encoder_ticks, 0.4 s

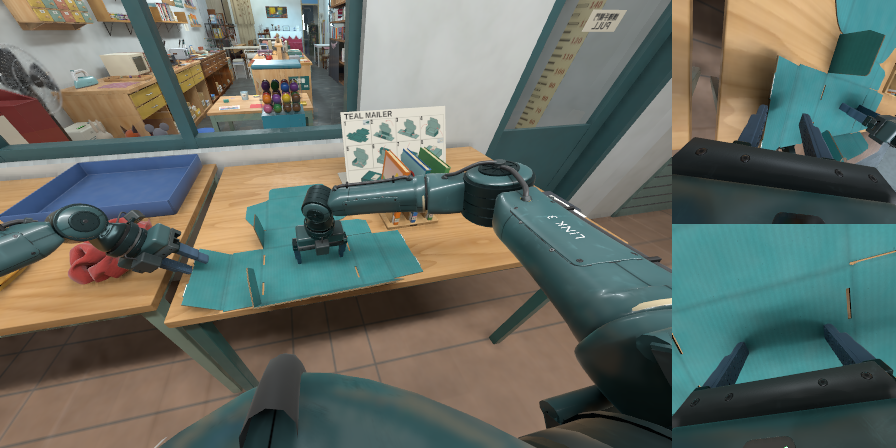R joints 85 19 -103 84 76 -71 68, 522 -55 16, 19 0 -98, 1 -100 0, 106. L joints 77 61 -88 93 107 -57 26, 510 248 69, 18 -50 -84, 0 -86 51, 45. Torso joints 335. Base. Head -11 41. Camera 110 -16 491, 74 -15 -66, -20 -98 0
3014,2265,875,3003,2916,1245,2825,106,2923,2745,1049,3102,3261,1400,2347,45,335,0,0,2048,1918,2517

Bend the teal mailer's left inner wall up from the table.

3004,2264,870,2997,2912,1256,2824,106,2918,2740,1054,3100,3276,1405,2341,45,335,0,0,2048,1919,2517
